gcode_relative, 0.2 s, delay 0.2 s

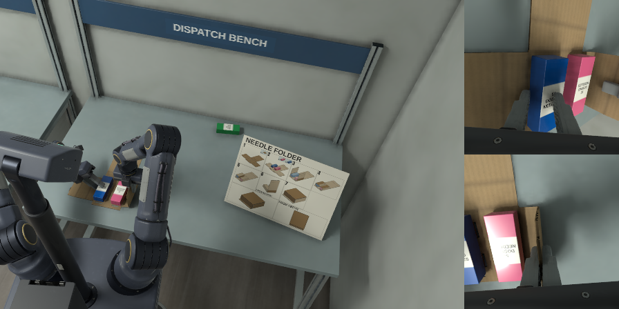R 429 -67 57, 0 -1 -100, -16 -99 1, 2. L 451 76 30, -10 -63 -77, -13 -76 64, 30. Base. Camera -514 -381 1462, 64 -4 -77, 3 -100 8

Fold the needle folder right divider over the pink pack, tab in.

T1 G91 G1 X1.2 Y14.0 Z5.7 A-0.3 B-0.2 C-0.1 S30.3
T2 G91 G1 X0.0 Y0.0 Z0.0 A0.0 B0.0 C0.0 S29.3
